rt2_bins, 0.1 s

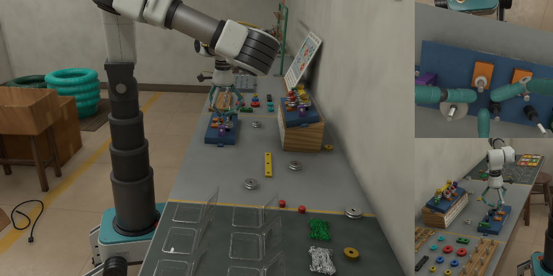R 355 25 51, -1 1 -100, 57 82 0, 20, tips 0 -16 166, 14 8 167, -14 8 167. Base. Camera 102 -1157 544, 15 89 -42, 99 -16 0

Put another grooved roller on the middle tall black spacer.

0 138 131 140 128 127 128 217 128 127 129 128 128 128 128 128 128 128 128 128
